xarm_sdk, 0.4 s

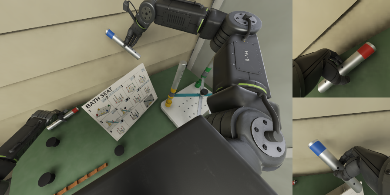R 627 -196 386, 5 65 -76, 89 -38 -26, 24, tips 13 20 104, 16 56 105, 3 56 105, -11 54 101, -23 52 92. L 625 330 20, 0 0 -100, -95 -31 0, 45, tips 12 -11 104, 17 -68 105, 4 -68 105, -11 -68 103, -23 -70 92. Base. Camera 117 -35 651, 49 -28 -82, -49 -87 0
right.set_servo_cartesian([627.3, -196.0, 386.3, -160.9, -36.9, 55.2])
right.set_gripper_position(252)
right.move_thumb(13.4, 19.8, 104.3)
right.move_index(16.3, 56.4, 105.2)
right.move_middle(3.5, 56.1, 105.5)
right.move_ring(-10.7, 53.8, 101.2)
right.move_little(-23.0, 52.0, 91.5)
left.set_servo_cartesian([625.2, 330.0, 19.7, 179.9, 0.1, -71.7])
left.set_gripper_position(470)
left.move_thumb(12.5, -11.0, 104.4)
left.move_index(17.5, -68.0, 104.9)
left.move_middle(3.6, -68.4, 105.5)
left.move_ring(-10.9, -68.2, 102.5)
left.move_little(-23.0, -70.3, 91.6)
base.move(0.0, 0.0, 0.0)

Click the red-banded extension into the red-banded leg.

right.set_servo_cartesian([627.0, -196.1, 386.6, -160.8, -36.9, 55.2])
right.set_gripper_position(99)
right.move_thumb(14.6, 48.7, 93.4)
right.move_index(16.5, 39.3, 99.3)
right.move_middle(3.4, 47.1, 102.3)
right.move_ring(-10.4, 51.0, 100.4)
right.move_little(-23.1, 51.9, 91.5)
left.set_servo_cartesian([625.0, 329.9, 18.5, 180.0, 0.1, -71.6])
left.set_gripper_position(375)
left.move_thumb(12.5, -16.0, 104.4)
left.move_index(17.5, -63.0, 104.9)
left.move_middle(3.6, -63.4, 105.5)
left.move_ring(-11.0, -63.2, 102.5)
left.move_little(-23.0, -65.3, 91.6)
base.move(-0.1, 0.0, 0.0)
